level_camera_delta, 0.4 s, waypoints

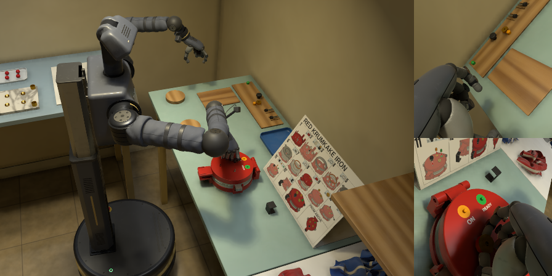R 140 1220 1265, 0 100 1, 56 0 -83, 9, tips 12 30 106, 19 64 107, 7 43 65, -9 41 58, -21 41 52. L -14 1112 1846, 0 100 0, -100 0 -4, 42, tips 15 -7 118, 15 -86 120, 7 -43 74, -10 -40 66, -21 -39 59. Base. Camera 1295, 2 66 75, 100 -4 0

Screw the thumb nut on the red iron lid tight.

R500499499500500500491t503506497i500494498m500501499r499501499l500500499 L500499499500500500501t500500500m500500500r500500500l500500500
